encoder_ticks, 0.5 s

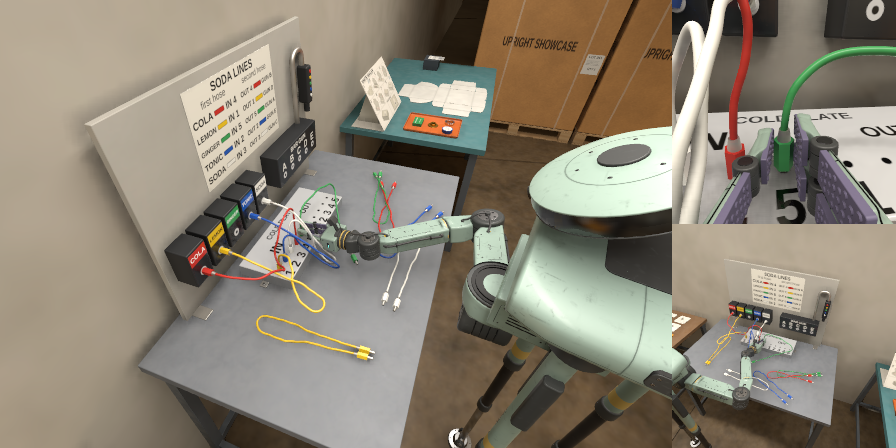R joints 82 84 -103 122 -8 -37 -90, 842 -122 80, 99 7 -15, 7 -100 2, 17. Torso joints 617. Base. Camera 247 582 915, 41 -62 -66, -84 -54 -1
2978,3007,878,3434,1961,1624,1028,17,617,0,0,2048

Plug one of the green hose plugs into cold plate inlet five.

2956,3044,860,3419,2022,1625,1026,0,616,0,0,2048
